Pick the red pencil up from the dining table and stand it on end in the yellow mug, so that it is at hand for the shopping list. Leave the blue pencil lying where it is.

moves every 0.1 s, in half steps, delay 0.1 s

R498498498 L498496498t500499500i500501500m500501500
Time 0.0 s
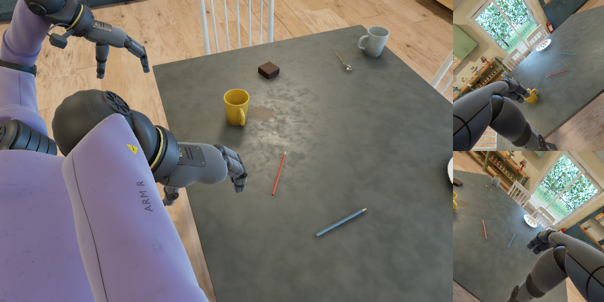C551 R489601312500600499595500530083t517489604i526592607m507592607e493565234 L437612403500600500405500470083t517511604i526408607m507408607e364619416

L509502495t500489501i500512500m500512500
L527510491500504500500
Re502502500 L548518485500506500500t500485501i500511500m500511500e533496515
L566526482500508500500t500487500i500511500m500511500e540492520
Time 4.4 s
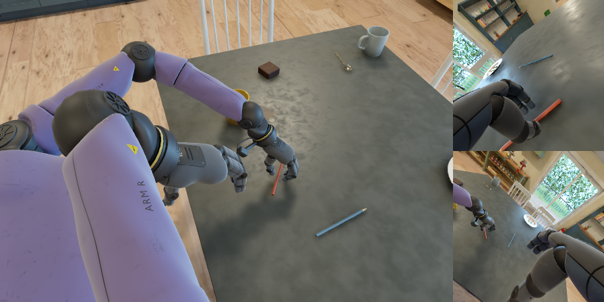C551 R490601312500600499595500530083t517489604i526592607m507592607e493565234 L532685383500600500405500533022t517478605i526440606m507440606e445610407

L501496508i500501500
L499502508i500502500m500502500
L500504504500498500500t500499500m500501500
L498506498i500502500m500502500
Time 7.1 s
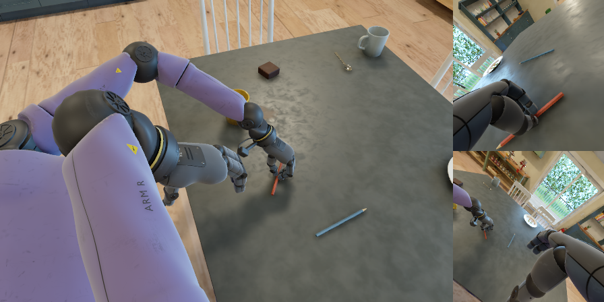C551 R489601312500600499595500530083t517489604i526592607m507592607e493565234 L533688386500600500405500532000t517468606i526452607m507452607e447609405

hold
L491500493502502500500
L481502486502506500500
L470504479500514500500
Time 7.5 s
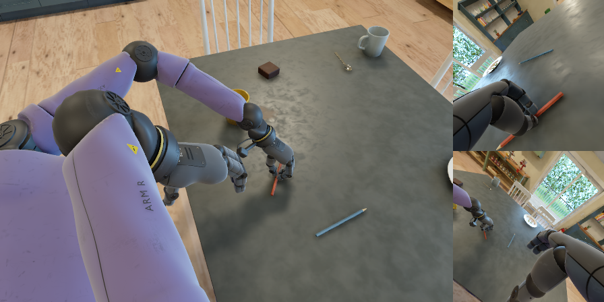C551 R490601312500600499595500530083t517489604i526592607m507592607e493565234 L532688385500600500406500533000t517468605i526453607m507453607e447609405

L457504470500520500500
L443504462500524500500
L436504457500526502500
L434504457500528502500
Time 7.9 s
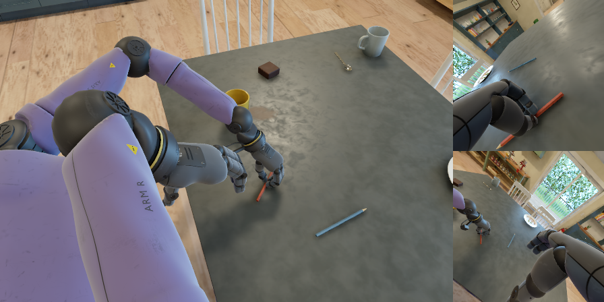C551 R489601311500600499595500530083t517489604i526592607m507592607e493565234 L523689379501600500412500547000t517468605i526453607m507453607e442608408

L432504455500528502500
L430504455500526500500
L430504455500526500500
L432504455500526502500
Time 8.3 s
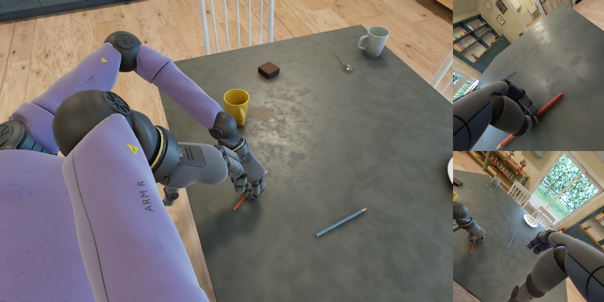C551 R490601312500600499595500530083t517489604i526592607m507592607e493565234 L509689370501600501422500563000t516468605i526453607m507453607e436607412

L432504455500526502500
L430504455500526502500
L430504455500524502500
L430504457500524502500
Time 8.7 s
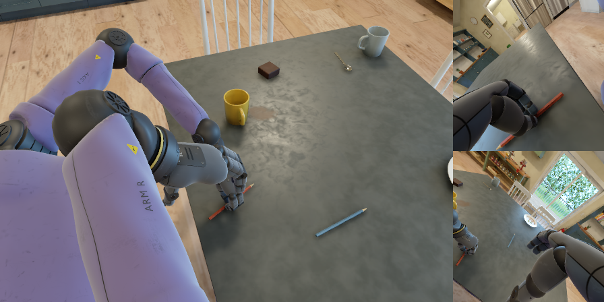C551 R489601312500600499595500530083t517489604i526592607m507592607e493565234 L495689361501600501436500576000t516468605i526453607m507453607e431606415

L430504457500526502500
L436504459500522502500
L445504464500516502500
L457504472500510502500
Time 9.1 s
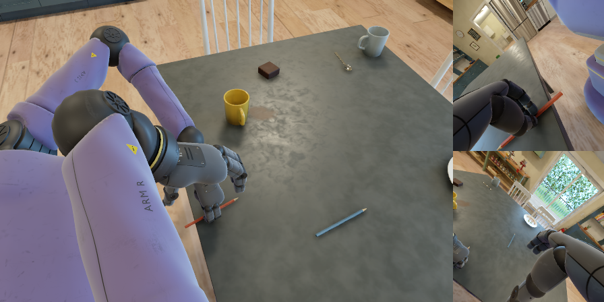C551 R489601312500600499595500530083t517489604i526592607m507592607e493565234 L483689353501600500449500586000t516468605i526453606m507453606e427605416

L468504481
L479504488
hold
L492504495
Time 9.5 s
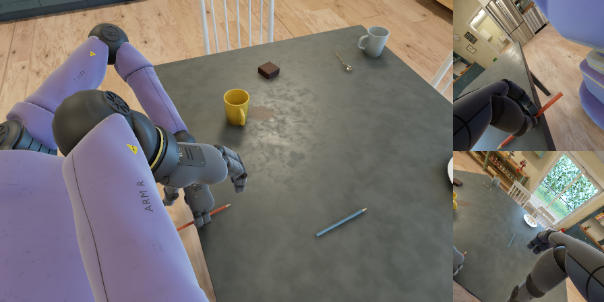C551 R489601312500600499595500530083t517489604i526592607m507592607e493565234 L478689350500600500451500587000t516468605i526453606m507453606e427604416

hold
hold
L496500498t501499500i500501500
L496496498t501500500i500499500m500499500e506494497
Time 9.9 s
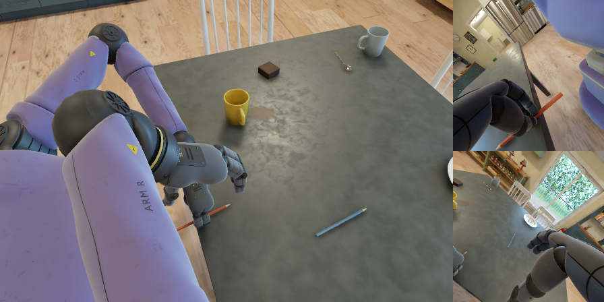C551 R489601312500600499595500530083t517489604i526592607m507592607e493565234 L477689350500600500451500587000t516468605i526453606m507453606e427604416

L494494497t500502500i500498500m500498500e507488495
L488494495t500504500i500496500m500496500e505488494
L477494486t500509500i500491500m500491500e507484493
L466498479496498500500t501507500e502490496
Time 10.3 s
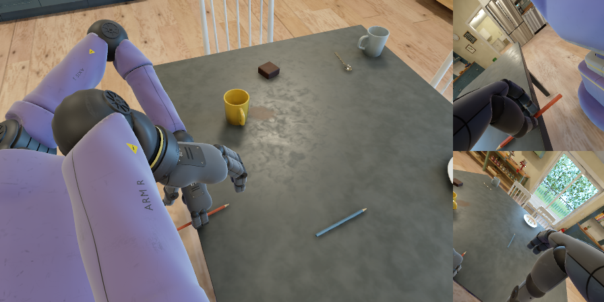C551 R489601312500600499595500530083t517489604i526592607m507592607e493565234 L476688350500600500451499587005t516471605i526450607m507450607e427601416

L462500478485498492500e475512514
L464500482474500483500e445540529
L471502489474500483500e439556528
L486502495479500486500e441564522
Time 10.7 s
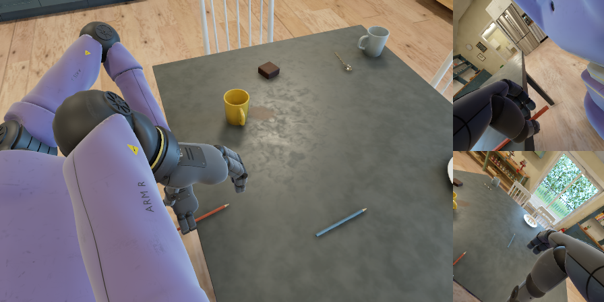C551 R490601312500600499595500530083t517489604i526592607m507592607e493565234 L468689346507599487452515586018t517477605i526443607m507443607e421604418

L494502495481500488500t500499501i500502500m500502500e444562519
L492502497483500490500t500498500m500501500
L496500500487500493500m500501500
L498500500491500493500t500497499i500502499m500501499
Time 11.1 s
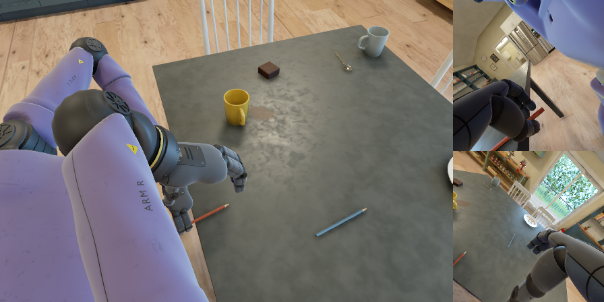C551 R489601312500600499595500530083t517489604i526592607m507592607e493565234 L467690346514595473453530583016t517476606i526444607m507444607e410616422

L498500500493500493500t500499500i500501500m500501500
L498500500494500495500
L498498500496500498500
hold
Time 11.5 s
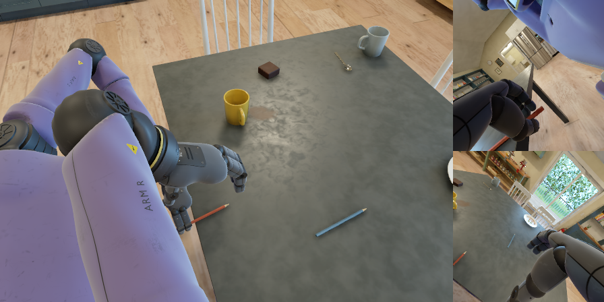C551 R489601312500600499595500530083t517489604i526592607m507592607e493565234 L467690346517593468455537581014t517474605i526445607m507445607e408617423

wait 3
L500496498
hold
hold
L500498498
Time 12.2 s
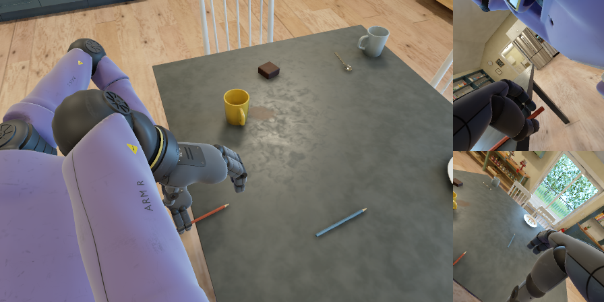C551 R489601312500600499595500530083t517489604i526592607m507592607e493565234 L467690346518593467455537581014t517474605i526445607m507445607e408617423

Lt500496500i500505500m500505500
hold
Lt500496500i500505500m500505500
Lt500496500i500505500m500505500
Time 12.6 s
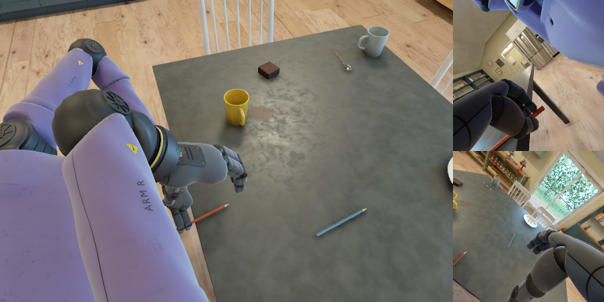C551 R489601312500600499595500530083t517489604i526592607m507592607e493565234 L467690346518593467455537581007t517471606i526449607m507449607e408617423

Lt500498500i500505500m500505500
Lt500499500i500502500m500501500
Lt500497499i500501499m500501499
Lm500500499
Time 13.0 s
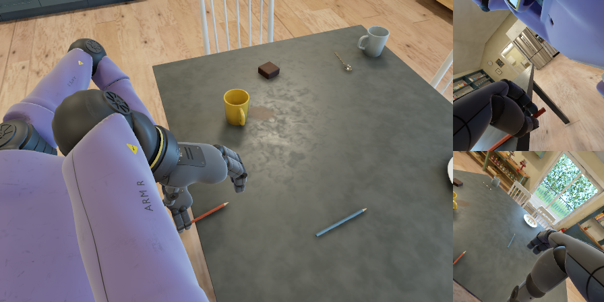C551 R489601312500600499595500530083t517489604i526592607m507592607e493565234 L467690346518593467455537581004t517471606i526452607m507452607e408617423

hold
hold
L503492494500494502500
L505486490499488506500
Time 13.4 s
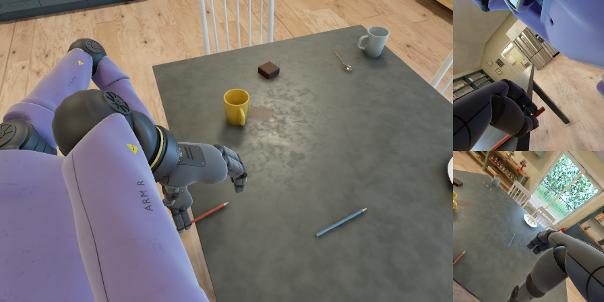C551 R489601312500600499595500530083t517489604i526592607m507592607e493565234 L467690346518593467454537581004t517471606i526451607m507451607e408617423

L509476489499484510500
L515468489497480514500
L523460494494474518500
L528452501492472521500
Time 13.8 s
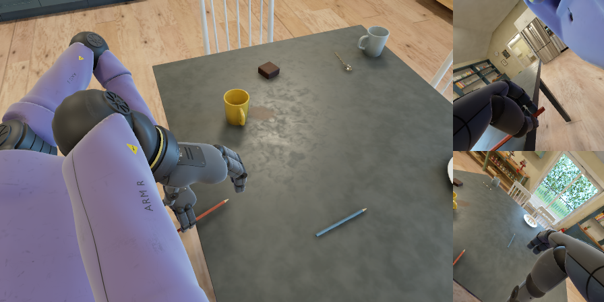C551 R489601312500600499595500530083t517489604i526592607m507592607e493565234 L470685344514594468441534573004t517471606i526451607m507451607e411612422

L533446513490470521500
L534446523486472519500
L537444534484472517500
L538442544482472516500
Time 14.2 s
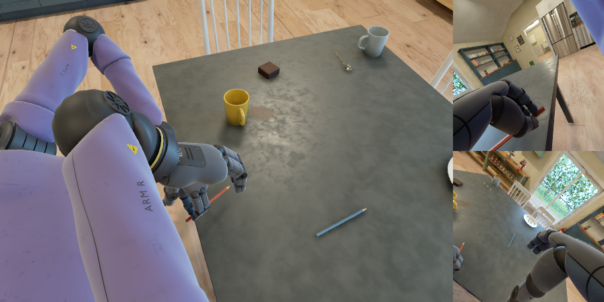C551 R490601312500600499595500530083t517489604i526592607m507592607e493565234 L477674348508592462422529555004t517471606i526451607m507451607e413601420

L537442550478472516500
L537442556477472514500e461504506
L536444562477472510500e459516508
L536446566477472508500e463526508
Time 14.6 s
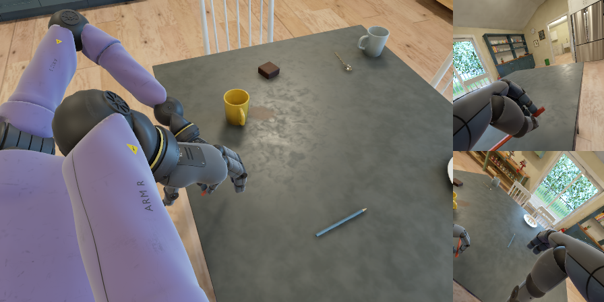C551 R489601312500600499595500530083t517489604i526592607m507592607e493565234 L486662359507586449409527532004t517471606i526451607m507451607e406598420

L533448568475472508500e465534509
L531450571475472506500e469532507
L529452573476472504500e471534507
L527454573476470502500e477534506
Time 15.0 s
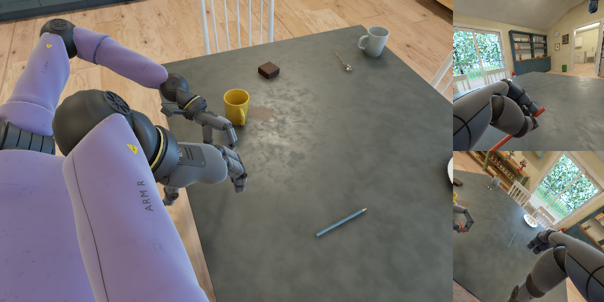C551 R489601312500600499595500530083t517489604i526592607m507592607e493565234 L494651374515576436404526508004t517471606i526451607m507451607e397604422

L525458575478470502500e483524504
L523462575478470500500e488516501
L521464570478470498500e490512503
L519466570478468498500e492510501
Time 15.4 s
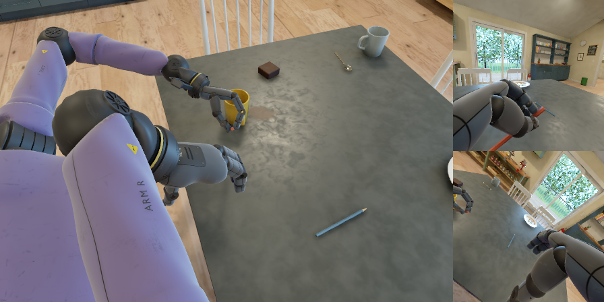C551 R490601312500600499595500530083t517489604i526592607m507592607e493565234 L500642391530564429405524482004t517471606i526451607m507451607e392610423

L517470570480468498500
L513472570480468496500
L511476567480466496500
L512478565482466496500
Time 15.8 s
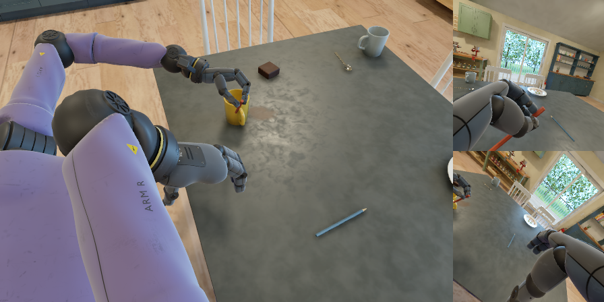C551 R489601312500600499595500530083t517489604i526592607m507592607e493565234 L505636406548552429413520456004t517471606i526451607m507451607e390612423

L512480561482466496500
Re502500502 L510484559484466496500e500502500
L508486557484466496500
L505490555484466496500
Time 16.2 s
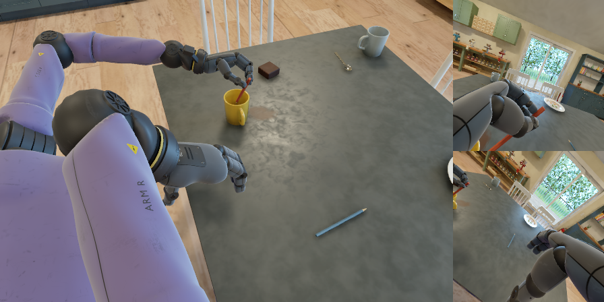C551 R489601312500600499595500530083t517489604i526592607m507592607e493565234 L508633421566542437427515433004t517471606i526451607m507451607e389612423

L507492551486466497500
L507494547488466499500
L503496547488464499500e531432491
L501498546488464499500e540426486
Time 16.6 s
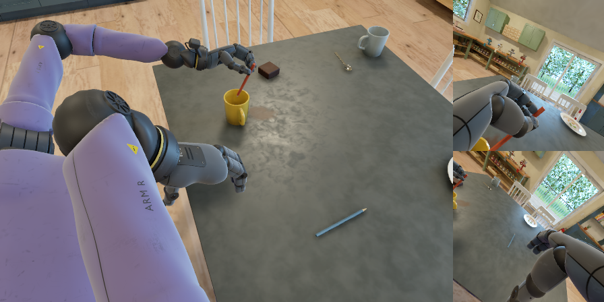C551 R490601312500600499595500530083t517489604i526592607m507592607e493565233 L511632433581534452447508416004t517471606i526451607m507451607e391605422

L500504540490468499500e548430483
L501504532492472501500e550444483
L502502524494478501500e542456484
L501502514496486502500e535470487
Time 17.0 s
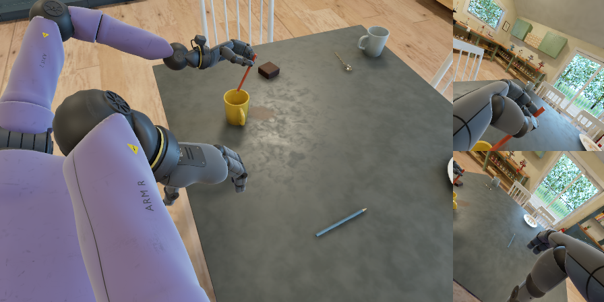C551 R490601312500600499595500530083t517489604i526592607m507592607e493565234 L512633442590531470467501405004t517471606i526451607m507451607e399591419

L499500506498492500500e523484492
L498496500
hold
hold
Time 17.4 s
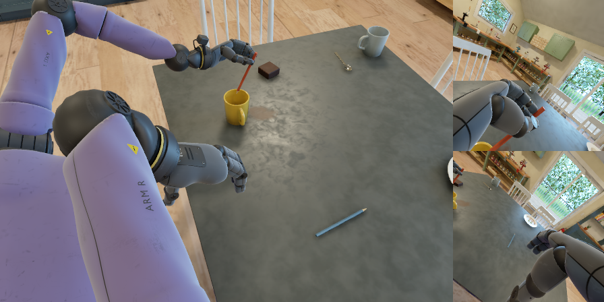C551 R490601312500600499595500530083t517489604i526592607m507592607e493565234 L512633444592530474472500404004t517471606i526451607m507451607e403586417

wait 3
L498496496
hold
hold
L496510496
L494524495
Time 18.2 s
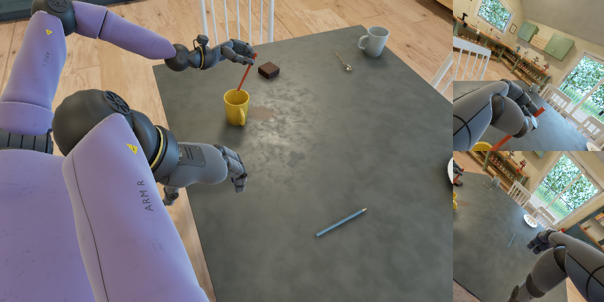C551 R489601312500600499595500530083t517489604i526592607m507592607e493565234 L512633444592531474472500404004t517471606i526451607m507451607e403586417

L494540495
L494550495500502500500
L492558495
L490560499
